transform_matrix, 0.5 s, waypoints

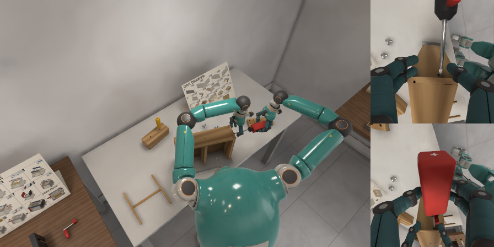R 423 -255 274, -4 25 -97, -98 -20 -1, 35, tips 0 -22 142, 12 29 147, -12 29 147. L 410 -108 279, 0 0 -100, -99 -13 0, 49, tips 0 34 145, 12 -31 146, -12 -34 146. Base. Camera -337 269 1403, 60 -7 -80, -13 -99 -2
right matrix: 0.195 -0.980 -0.037 0.423 -0.947 -0.198 0.252 -0.255 -0.255 -0.014 -0.967 0.274; gripper: 0.035; thumb: 0.000 -0.022 0.142; index: 0.012 0.029 0.147; middle: -0.012 0.029 0.147
left matrix: 0.133 -0.991 -0.001 0.410 -0.991 -0.133 -0.001 -0.108 0.001 0.001 -1.000 0.279; gripper: 0.049; thumb: 0.000 0.034 0.145; index: 0.012 -0.031 0.146; middle: -0.012 -0.034 0.146
base: 0.000 0.000 0.000

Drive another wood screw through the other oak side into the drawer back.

right matrix: 0.198 -0.980 -0.036 0.423 -0.946 -0.200 0.253 -0.256 -0.255 -0.016 -0.967 0.275; gripper: 0.020; thumb: 0.000 0.016 0.120; index: 0.012 -0.010 0.130; middle: -0.012 -0.010 0.130
left matrix: 0.131 -0.991 -0.001 0.411 -0.991 -0.131 -0.003 -0.108 0.003 0.001 -1.000 0.281; gripper: 0.073; thumb: 0.000 0.047 0.146; index: 0.012 -0.046 0.147; middle: -0.012 -0.045 0.147
